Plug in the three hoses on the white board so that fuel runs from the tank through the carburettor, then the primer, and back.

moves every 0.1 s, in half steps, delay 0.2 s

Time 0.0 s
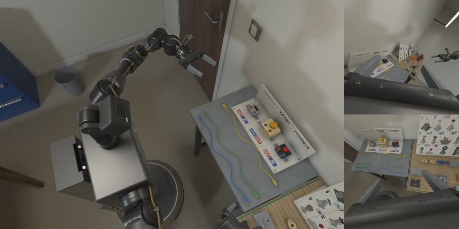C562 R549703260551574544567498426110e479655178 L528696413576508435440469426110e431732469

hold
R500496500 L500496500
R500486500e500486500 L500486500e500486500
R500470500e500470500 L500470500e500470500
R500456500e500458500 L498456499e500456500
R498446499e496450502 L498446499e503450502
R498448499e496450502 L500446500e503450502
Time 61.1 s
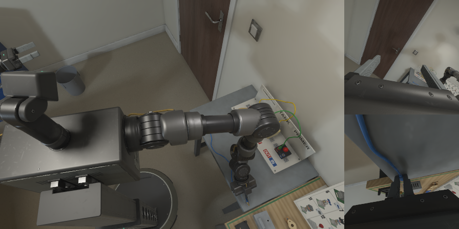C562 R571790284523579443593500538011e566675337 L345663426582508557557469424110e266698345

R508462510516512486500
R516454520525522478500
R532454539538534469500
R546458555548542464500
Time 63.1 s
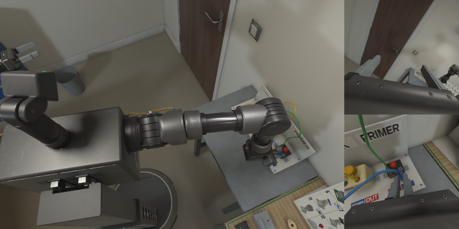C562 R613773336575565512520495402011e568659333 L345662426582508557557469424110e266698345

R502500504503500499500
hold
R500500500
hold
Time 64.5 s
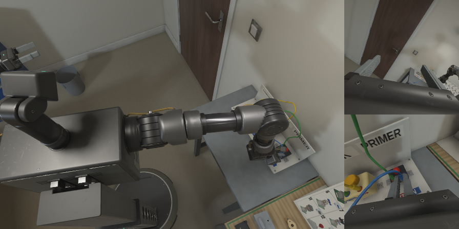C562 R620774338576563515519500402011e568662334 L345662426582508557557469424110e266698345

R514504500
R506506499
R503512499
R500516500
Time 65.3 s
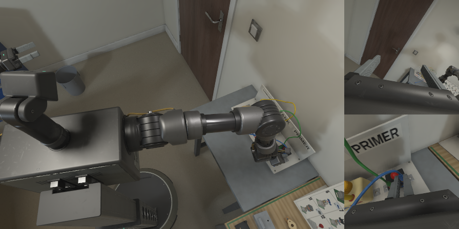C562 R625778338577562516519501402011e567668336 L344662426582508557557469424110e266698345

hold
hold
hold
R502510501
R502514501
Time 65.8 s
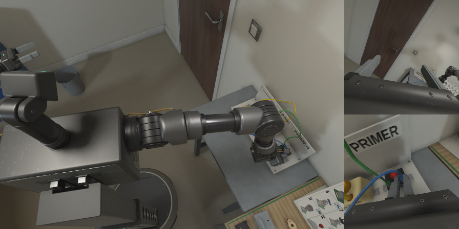C562 R625778338577562516519501402011e567669336 L344663426582508557557469424110e266698345

R502520501
R502526501
R502528501
hold
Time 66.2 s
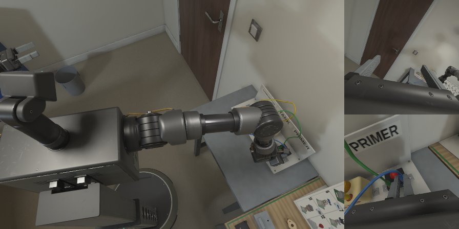C562 R625779338578561516519501402011e567671337 L344663426582508557557469424110e266698345

hold
hold
R502512501
R502504501
R502500501
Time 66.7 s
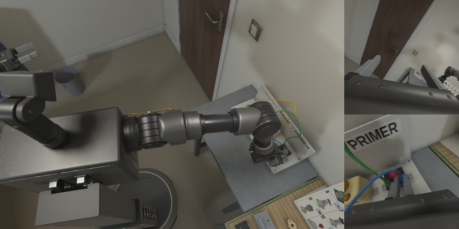C562 R625780338578561516519501402011e566672337 L344663426582508557557469424110e266698345

R502498501
hold
hold
R500498500500500500515
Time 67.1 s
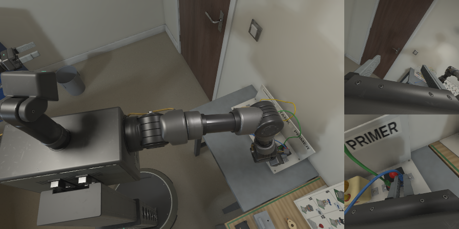C562 R625780338576563516519501402011e567670336 L345662426582508557557469424110e266698345

hold
hold
hold
R496498500
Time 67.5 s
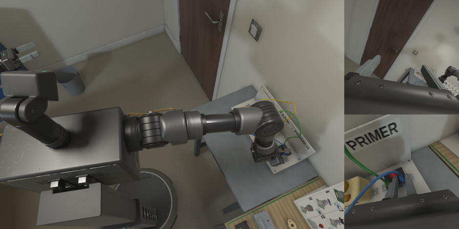C562 R625780338576563515519501402026e567670336 L345662426582508557557469424110e266698345

R493494500
R480484497
R462470493
R444456488502500501500
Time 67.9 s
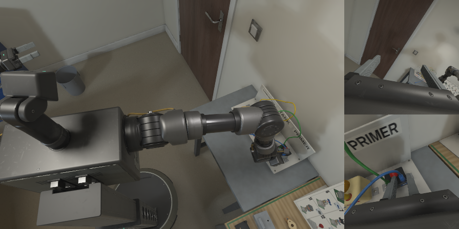C562 R625779338576563515519501402026e567669336 L345662426582508557557469424110e266698345

R428446490505498503500
R417450500516496512500
R409462516529494525500e501460479
R401476537542496543500
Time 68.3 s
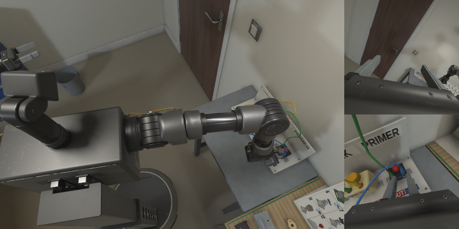C562 R612770336575564517520504402026e568657333 L345662426582508557557469424110e266698345

R392486560549496561500
R383492573547498572500
R376496581537502577500
R371496585524506579500
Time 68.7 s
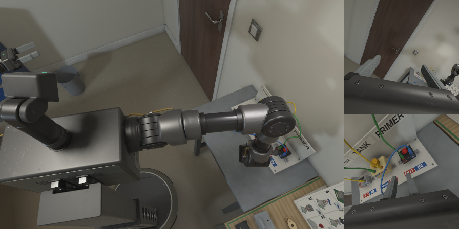C562 R595766343557574535516531407026e568652330 L345662426582508557557469424110e266698346

R370496584515508578500
R371496582507510573500
R374498581500510571500
R376500581494512570500
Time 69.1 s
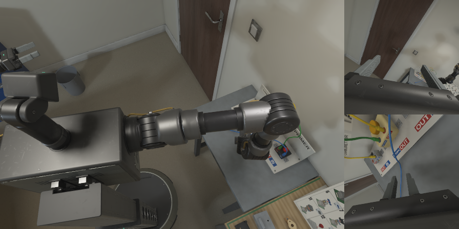C562 R567765361512586550487551415026e566642328 L344662426582508557557469424110e266698345

R379504580488512568500
R390512578483510565500
R412526570477508559500
R436542561476506549500
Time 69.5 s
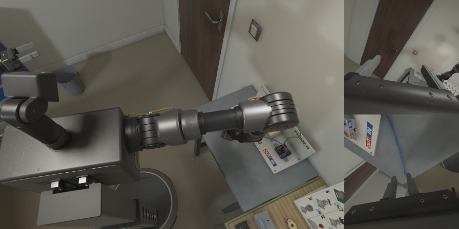C562 R546765375481586548462538416026e567644329 L345662426582508557557469424110e266698345

R462554549477504537500
R483556534481502526500
R499550521487500518500
R505536510
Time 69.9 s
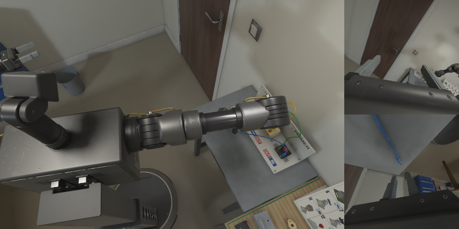C562 R532772387454581537449510414026e567657336 L345663426582508557557469424110e266698345

R505522503496500502500
R502510501
hold
hold
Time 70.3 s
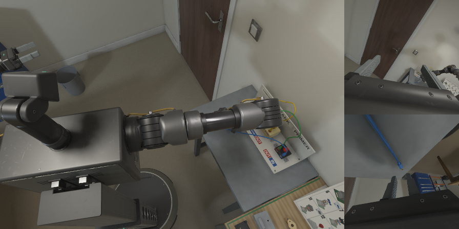C562 R532780390447579532449500414026e567666340 L345662426582508557557469424110e266698345

hold
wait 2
R500504500500498500500
R497510501500494500500
R493522503500488500500
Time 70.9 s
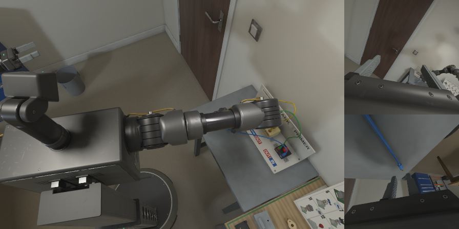C562 R532780390447579531449500414026e567667340 L345662426582508557557469424110e266698345

R492534505500484500500
R493542503500486500500
R496540500500490500500
R498528499
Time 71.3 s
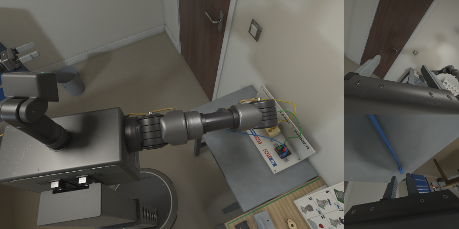C562 R531785391445579527456500410026e566671342 L345662426582508557557469424110e266698345

R500516500500498500474
hold
hold
hold
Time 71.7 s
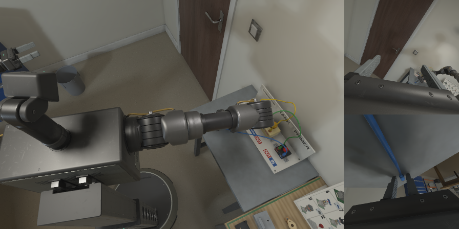C562 R531790391444579525459500409017e564677344 L345662426582508557557469424110e266698345

hold
R500502500
R500496500
R500484500502500497500
R502470501507500493500
R511456502517498485500
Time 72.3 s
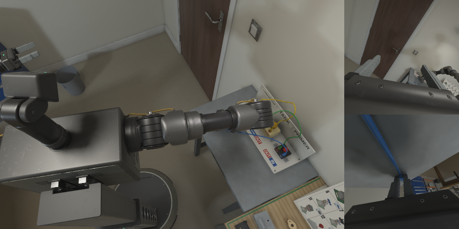C562 R531790391444579525459500409011e565676344 L345663426582508557557469424110e266698345

R523448505524494473500
R543448510533490455500
R563452516534486441500
R580464519531482432500
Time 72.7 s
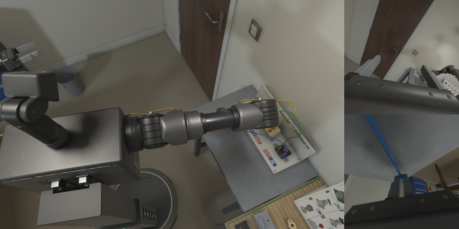C562 R534781392455582534463517409011e567664339 L345662426582508557557469424110e266698345

R589474523526480429500
R594484523518480426500
R594488523512480425500
R593488525505482421500
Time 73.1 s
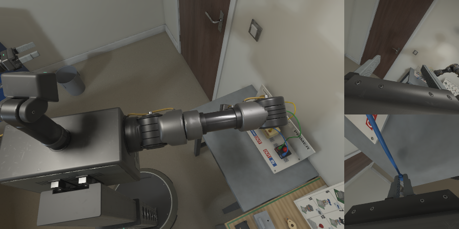C562 R550775396490587548490547412011e567657336 L344662426582508557557469424110e266698345

R588488525498484416500
R582490523489488415500
R575492523480492419500
R568496524474498429500
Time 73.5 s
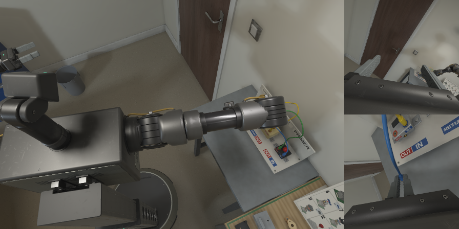C562 R566772400525582551523546414011e567659337 L345662426582508557557469424110e266698345

R559498523471502441500
R545498519476504459500
R534498514482504472500e486536534
R524500508489502484500
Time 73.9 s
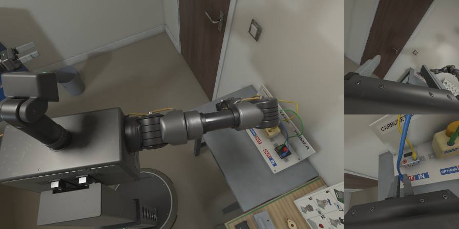C562 R581771405563567538543511410011e565672345 L345662426582508557557469424110e266698345

R513500506494502491500
hold
R502500501
hold
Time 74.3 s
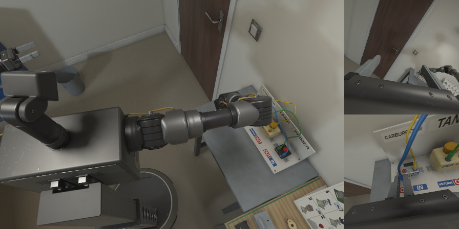C562 R585771406571563533542500409011e564675348 L345662426582508557557469424110e266698345

hold
hold
hold
hold
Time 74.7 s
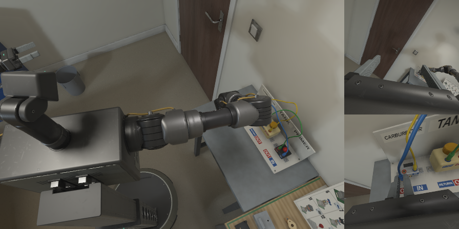C562 R585771406571563532541500409011e564675348 L345662426582508557557469424110e266698345

hold
R504500500
R509500501
R520502506
R531506507497500501500
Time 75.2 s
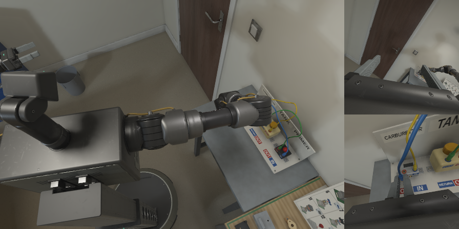C562 R586771407571563532541500409011e564675348 L345662426582508557557469424110e266698345

R537506509
R537506509
R526504507
R515504502
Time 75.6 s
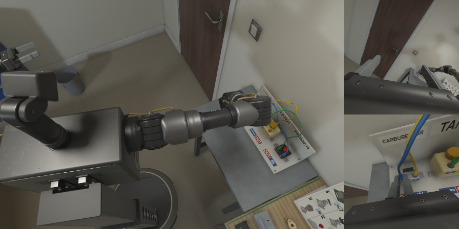C562 R592772408571563531541499409011e564675348 L345662426582508557557469424110e266698345

R504506500
R500512500
R500516500
R500518500
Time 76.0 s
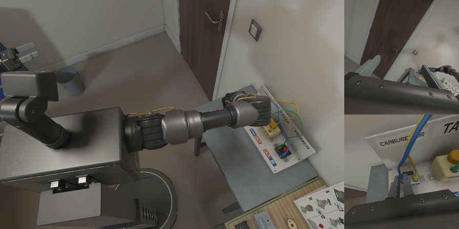C562 R595773409571563531541499409011e564676348 L345662426582508557557469424110e266698345

R500514500
R500512500
R500510500
hold
